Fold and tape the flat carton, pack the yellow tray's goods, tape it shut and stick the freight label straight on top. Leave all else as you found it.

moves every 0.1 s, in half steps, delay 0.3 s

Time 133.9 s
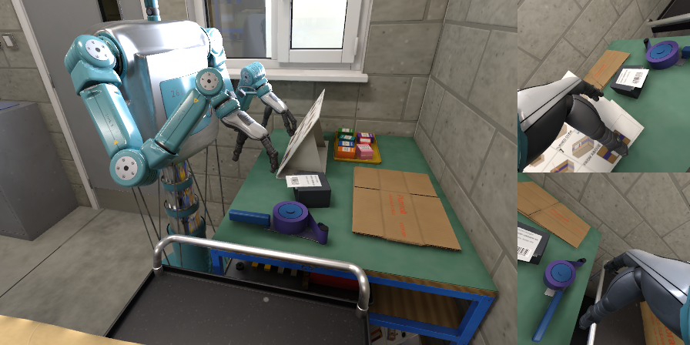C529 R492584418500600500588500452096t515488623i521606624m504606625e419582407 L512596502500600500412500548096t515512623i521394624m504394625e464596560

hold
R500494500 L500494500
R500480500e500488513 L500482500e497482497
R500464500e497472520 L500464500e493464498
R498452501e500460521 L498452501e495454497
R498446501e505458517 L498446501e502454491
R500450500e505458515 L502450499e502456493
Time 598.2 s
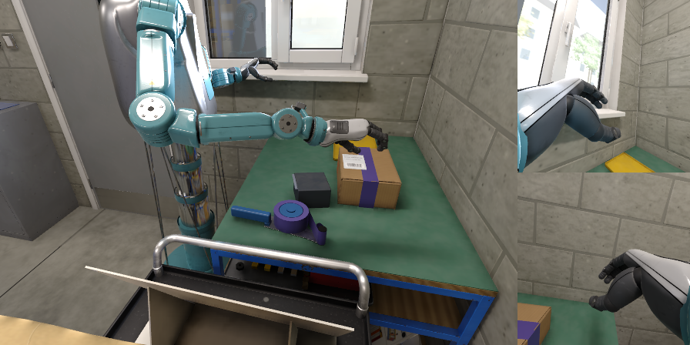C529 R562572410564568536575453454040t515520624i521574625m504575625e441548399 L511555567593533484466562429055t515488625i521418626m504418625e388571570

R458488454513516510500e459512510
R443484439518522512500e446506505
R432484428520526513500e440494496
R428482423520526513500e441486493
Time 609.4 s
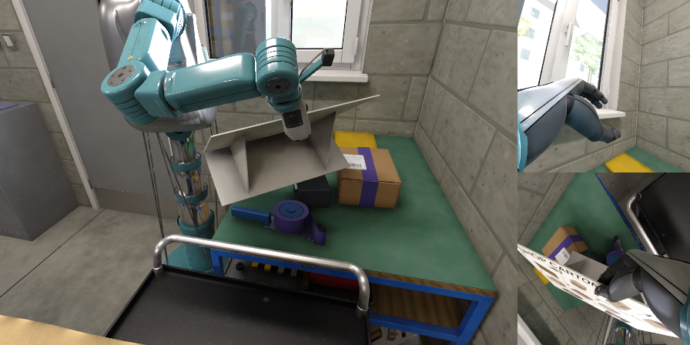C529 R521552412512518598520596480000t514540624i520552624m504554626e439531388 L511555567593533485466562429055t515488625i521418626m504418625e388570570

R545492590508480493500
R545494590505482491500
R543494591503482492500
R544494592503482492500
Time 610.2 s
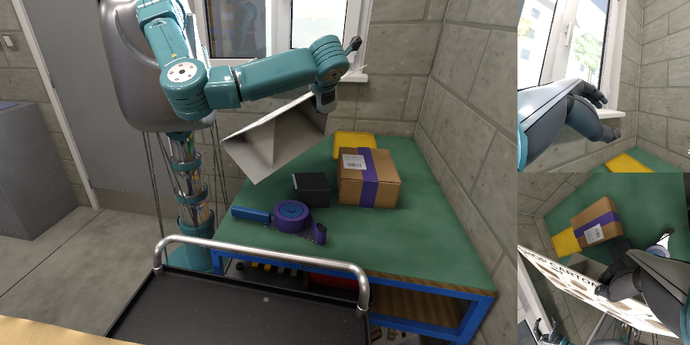C529 R537549450483510598533594496000t514540624i520552624m504554626e465532395 L511555567593533485466562429055t515488625i521418626m504418625e388570570

R539496592498484490500
R536496593496484491500
R532498595492484490500
R530498596488484487500
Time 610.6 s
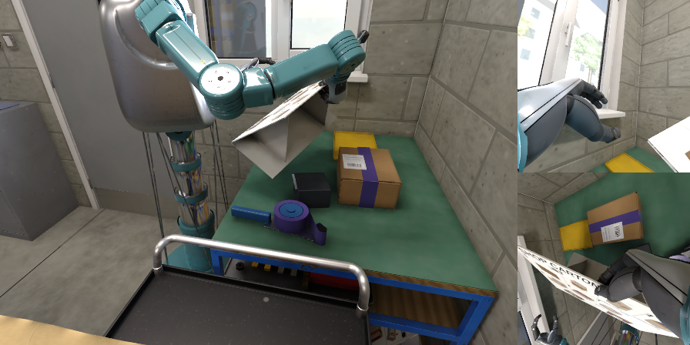C529 R546548469470513595539592500000t514540624i521552624m504554626e480536408 L511555567593533485466562429055t515488625i521418626m504418625e388570570

R526498595486486486500
R521496595481486486500e547484574
R518498594479488485500
R517498595479488485500t507536479i497481490m501483490
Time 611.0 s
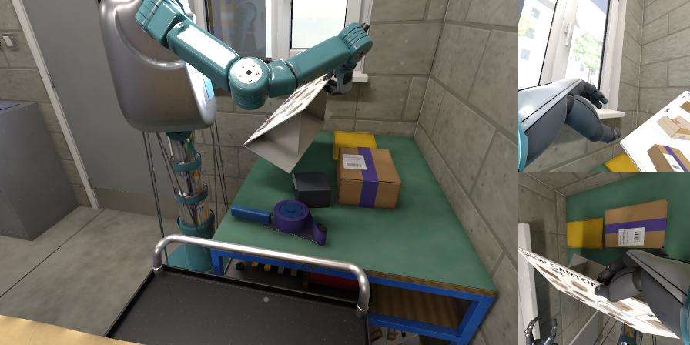C529 R552548489460522589547588499000t515540624i523552624m504554626e493535422 L511555567593533485466562429055t515488625i521418626m504418625e388570570

R515498595479488485500
R512498594478488483500
R512498594478488483500
R513498592479488485500
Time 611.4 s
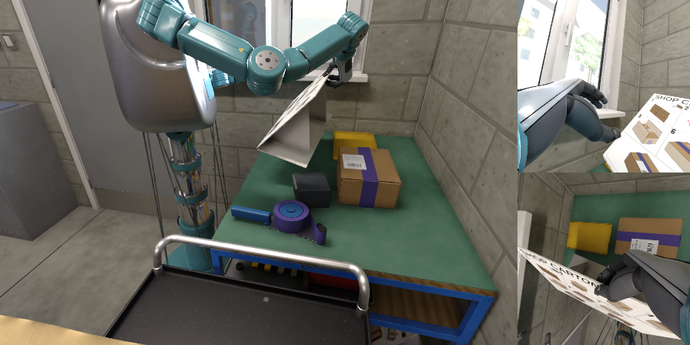C529 R556549509455540580557582492000t515540624i522552624m504554626e502530438 L511555567593533485466562429055t515488625i521418626m504418625e388571570

R511498582480490487500i500482491m499484491
R508498568482492488500
R505498545488494492500
R504498526493496494500
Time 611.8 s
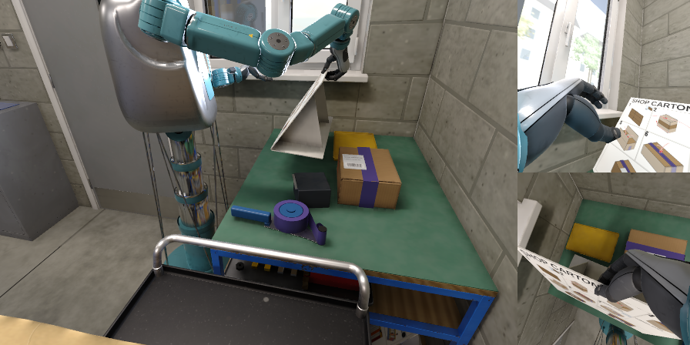C529 R559550528453558567568572485000t515541624i520552624m506553625e508522456 L511555567593533485466562429055t515488625i521418626m504418625e388571570

R503500512
hold
hold
hold
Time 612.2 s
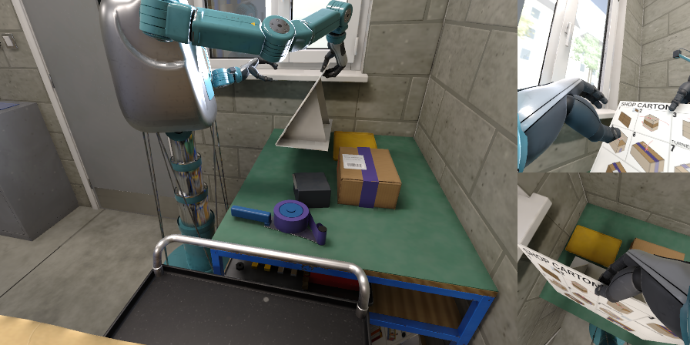C529 R561550539455567558573565482000t514541624i520552624m504553625e509515468 L511555567593533485466562429055t515488625i521418626m504418625e388571570

R497512499503500501500
R496530500504500500500
R494550500506498500500
R494560500510498498500
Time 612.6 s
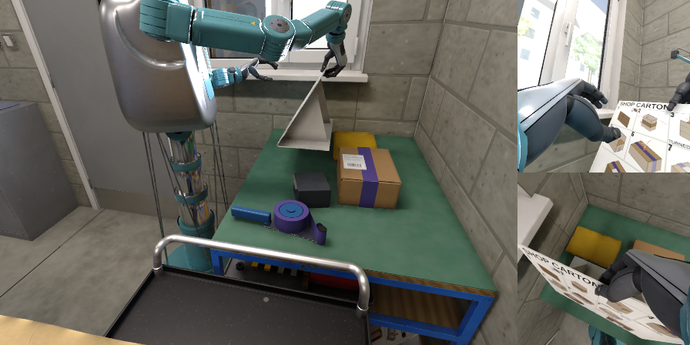C529 R561550539455568558574565482000t514541624i520552624m503553625e509515469 L511555567593533484466562429055t515488625i521418626m504418625e388571570

R495568498
R495570498504500500500e485542500
R498568501
R499566503
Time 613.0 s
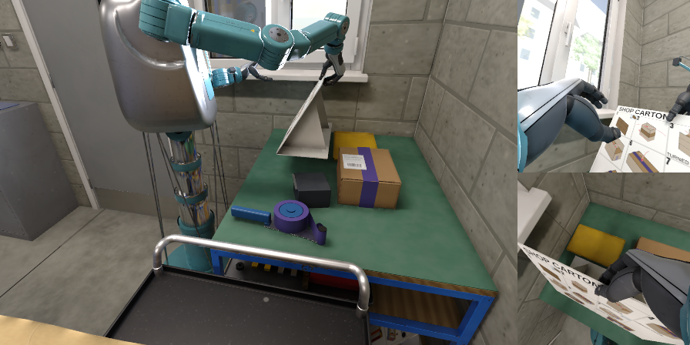C529 R560559540455565561575565486000t514541624i520552624m503553625e507522466 L511555567593533484466562429055t515488625i521418626m504418625e388571570

R500556500
R499544498
R499532498
R500524500
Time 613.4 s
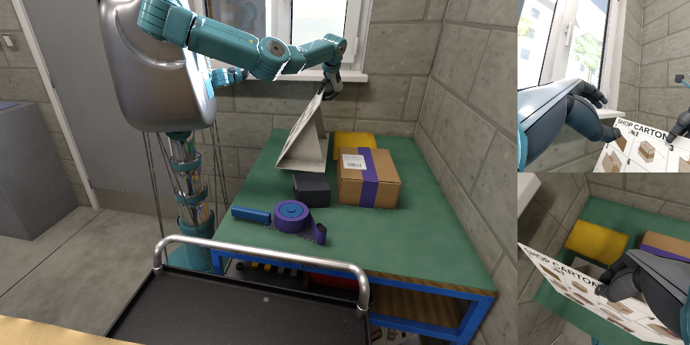C529 R559574540455564562575565487000t514541624i520552624m503553625e504529467 L511555567593533484466562429055t515488625i521418626m504418625e388570570

R500518500
R500514500
hold
hold
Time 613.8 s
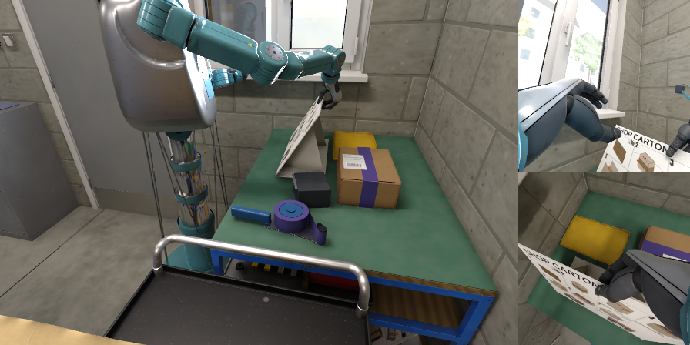C529 R559582540455564562575565487000t514541624i520552624m503553625e503532468 L511555567593533484466562429055t515488625i521418626m504418625e388570570

hold
R500500500500500500500t504520492i500490496m501492496
Rt500501500i500499500m500499500
Rt500499500i500501500m500501500
Rt500499500i500502500m500502500
Rt500499499i500502499m500502499
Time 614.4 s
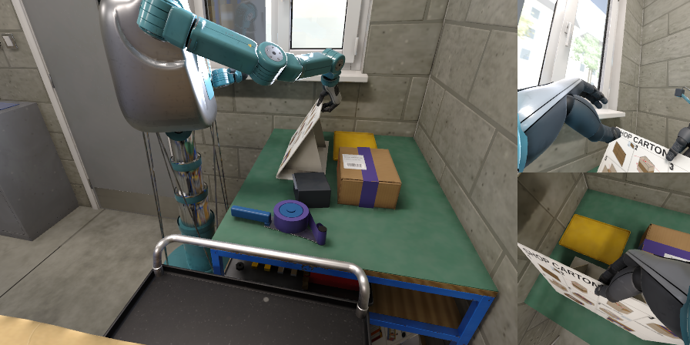C529 R559584540455564562575565487000t514541624i520552624m504553625e503532469 L511555567593533484466562429055t515488625i521418626m504418625e388570570

Rt500499500i500503500m500503500
Rt501492499i500509500m500509500
Rt501486500i501515501m500514500
Rt501483500i501517501m500516500
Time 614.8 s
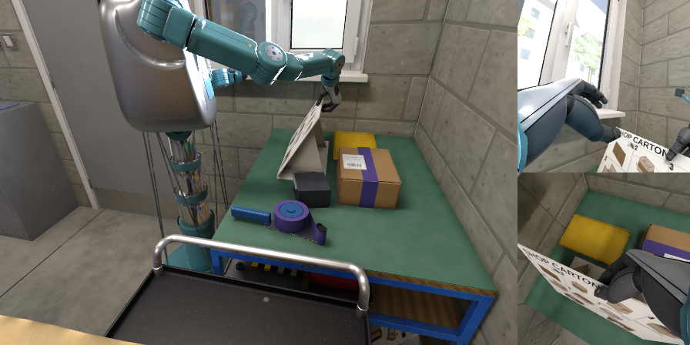C529 R559584540455564562575565487003t514537624i520555624m503556625e503532469 L511555567593533484466562429055t515488625i521418626m504418625e388570570

hold
Rm501505500
hold
hold
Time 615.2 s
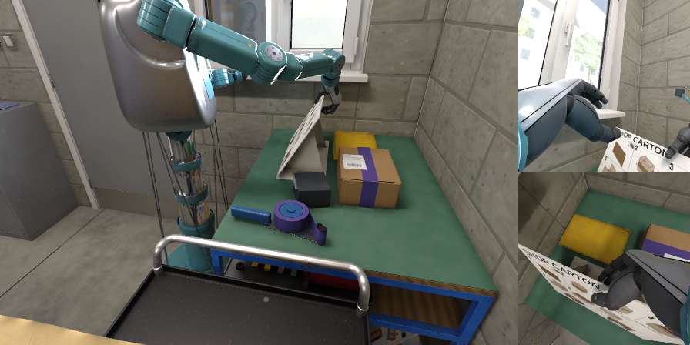C529 R559584540455564562575565487033t515523624i521571625m503571625e503532469 L511555567593533484466562429055t515488625i521418626m504418625e388570570

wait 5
R502496499
R506488498
R514474497
R522460495
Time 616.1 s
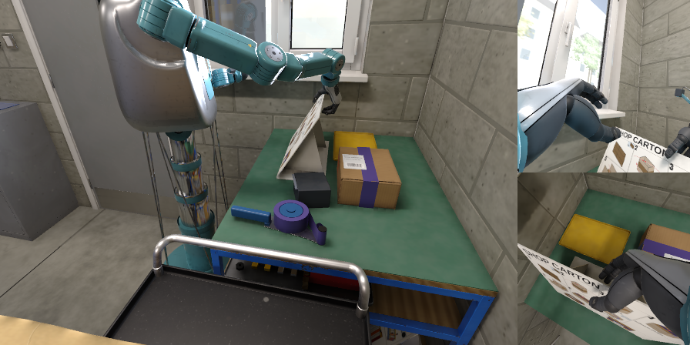C529 R559584540455564562575565487040t515519624i521575626m504574625e503532469 L511555567593533484466562429055t515488625i521418626m504418625e388570570

R527450493
R529448492
R526456494
R517468495
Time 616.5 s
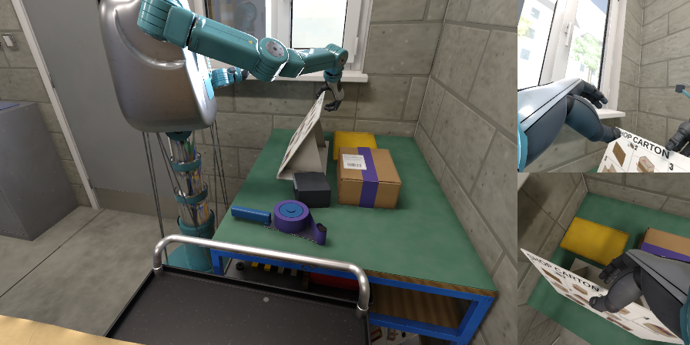C529 R562579539455564562575565487040t515519624i521575626m504574625e504528470 L511555567593533484466562429055t515488625i521418626m504418625e388570570

R510482498
R504492499
hold
hold
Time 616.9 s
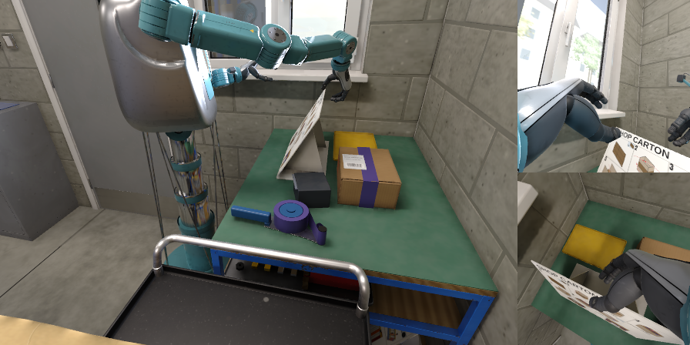C529 R567570538455564562575565487040t515519624i521575626m504574625e506520473 L511555567593533484466562429055t515488625i521418626m504418625e388570570

hold
R500492494t501495500i500505500m500506500
R499478487t501489500i500511500m500512500
R495460476t500484500i500515500m500516500
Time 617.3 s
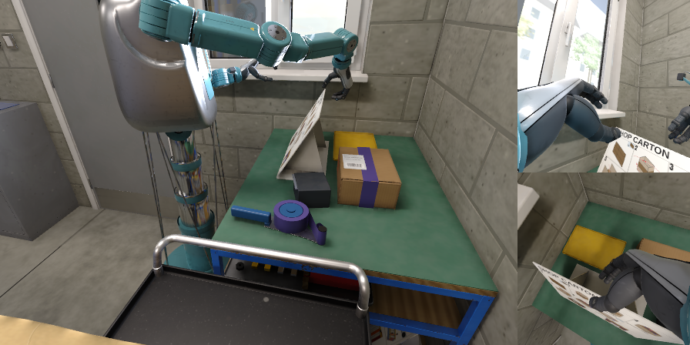C529 R567569538455564562575565487040t515519624i521575626m504574625e507520474 L511555567593533484466562429055t515488625i521418626m504418625e388570570

R488448466t500482500i500517500m500517500
R479446454500504500500t500483500i500517500m500517500
R471452445500506500500t500484498i500512499m500516500e496524420
R459462437501510502500i500509498
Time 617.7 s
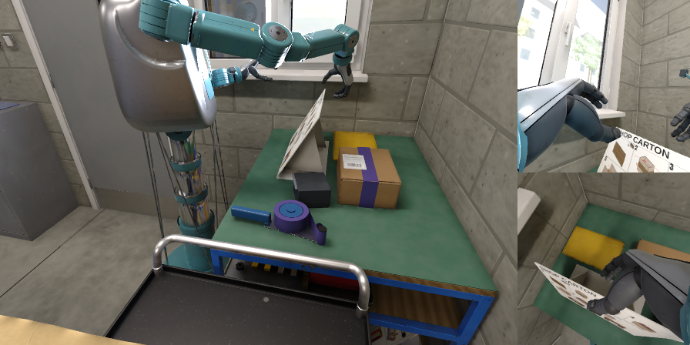C529 R567564535456564562575565487061t515509624i521585626m504585625e507520469 L511555567593533484466562429055t515488625i521418626m504418625e388570570

R453470431501512502500t500495499
R449474428501514502500
R447476428501514502500
R449476432501514502500
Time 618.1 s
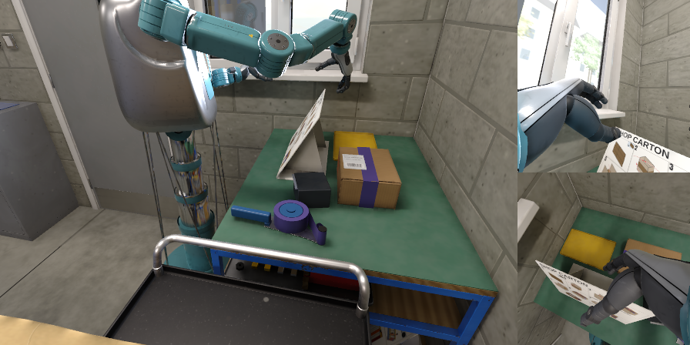C529 R561554524459565564575564483096t515490623i521601626m504605625e507525452 L511555567593533484466562429055t515488625i521418626m504418625e388570570

R453478437501512502500
R465484451501508502500
R478490468501506502500
R490494485
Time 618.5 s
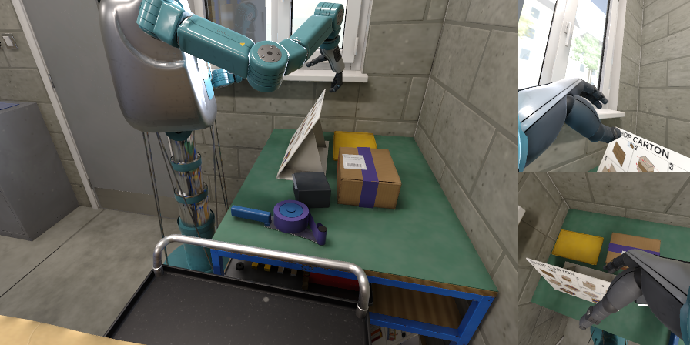C529 R551549509466565568572564475096t515488623i521603625m504606625e501529433 L511555567593533484466562429055t515488625i521418626m504418625e388570570

hold
hold
hold
hold
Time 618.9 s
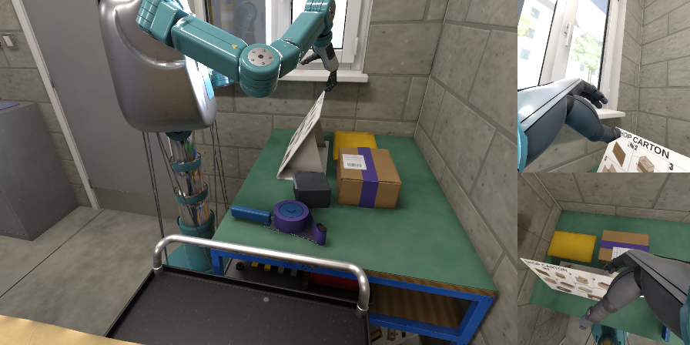C529 R545546502470564570571565471096t515488623i521603625m504606625e497529425 L511555567593533484466562429055t515488625i521418626m504418625e388570570

hold
hold
hold
hold
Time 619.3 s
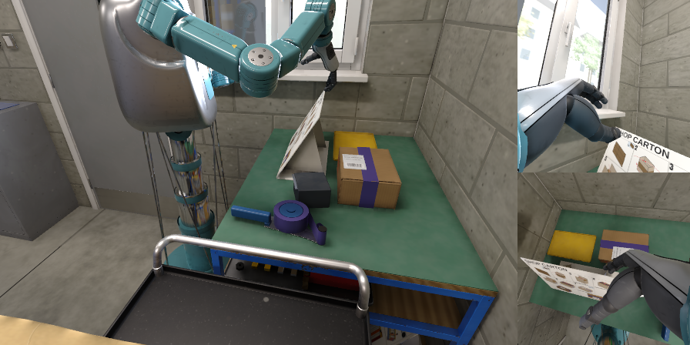C529 R545546502469564570571565472096t515488623i521603625m504606625e497529425 L511555567593533484466562429055t515488625i521418626m504418625e388570570

hold
hold
hold
hold
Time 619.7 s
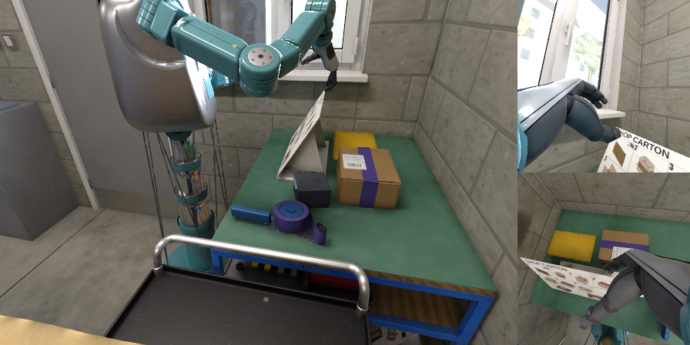C529 R545546502469564570571565472096t515488623i521603625m504606625e497529425 L511555567593533484466562429055t515488625i521418626m504418625e388570570

done
